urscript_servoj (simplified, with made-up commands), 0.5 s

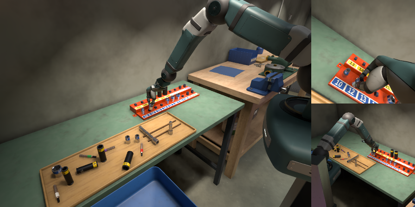R joints 17 57 90 -5 13, 693 -169 73, 6 12 -99, 89 -46 0, 5, tips 16 32 125, 15 60 126, 7 45 63. Torso joints 758. Base. Camera 239 556 554, 44 -75 -49, -87 -49 -3
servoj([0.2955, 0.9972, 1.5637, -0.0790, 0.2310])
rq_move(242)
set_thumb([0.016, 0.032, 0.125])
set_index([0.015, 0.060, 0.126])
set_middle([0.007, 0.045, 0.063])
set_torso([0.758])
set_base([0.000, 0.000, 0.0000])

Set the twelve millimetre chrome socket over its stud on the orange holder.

servoj([0.2953, 1.0386, 1.4732, -0.0238, 0.1688])
rq_move(255)
set_thumb([0.017, 0.045, 0.121])
set_index([0.017, 0.047, 0.122])
